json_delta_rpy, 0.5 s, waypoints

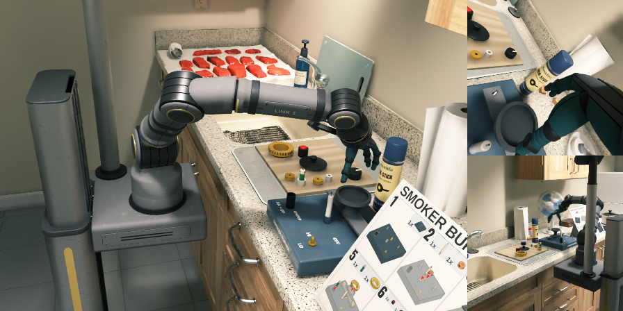R 500 -212 1091, 2 2 -100, 89 46 3, 81, tips 12 -11 103, 20 90 104, 5 90 106. Base. Camera 7 -1032 1611, 21 86 -47, 97 -22 4

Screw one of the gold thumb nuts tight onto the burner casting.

{"arm": {"position": {"x": -11.3, "y": 152.5, "z": -47.4}, "rotation": {"roll": -12.3, "pitch": 14.1, "yaw": 0.0}, "thumb": {"thumb_x": 0.1, "thumb_y": -0.7, "thumb_z": 0.1}, "index": {"index_x": -0.1, "index_y": 0.0, "index_z": 0.1}, "middle": {"middle_x": -0.1, "middle_y": -0.5, "middle_z": 0.0}}}
